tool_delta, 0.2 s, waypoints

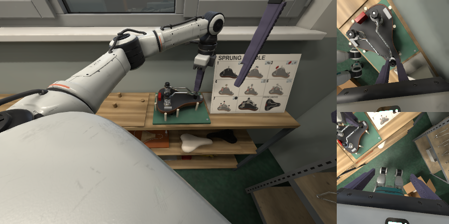R 194 115 152, 0 100 0, 75 0 -67, 128. L 148 329 485, 0 100 0, 47 0 89, 22. Base. Camera 468, 0 73 69, 100 0 0

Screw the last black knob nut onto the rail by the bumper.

R500500500 L500499505500500500478
